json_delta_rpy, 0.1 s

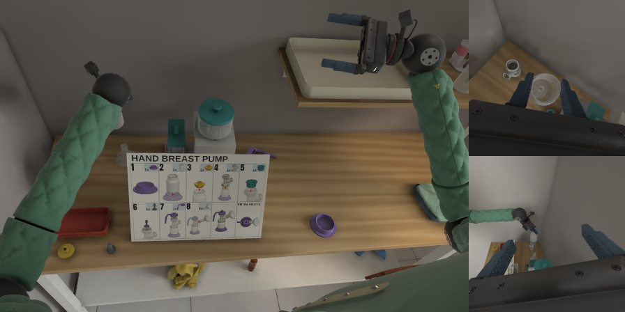R 651 -266 630, 53 84 -7, 78 -46 43, 110. L 916 233 314, 67 5 -74, 14 -99 5, 44. Base. Camera 117 240 1014, 55 -33 -77, -37 -92 12

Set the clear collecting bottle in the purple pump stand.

{"left": {"position": {"x": -14.3, "y": -17.7, "z": 7.0}, "rotation": {"roll": 0.4, "pitch": 0.4, "yaw": -1.9}, "grip": 0.34}}
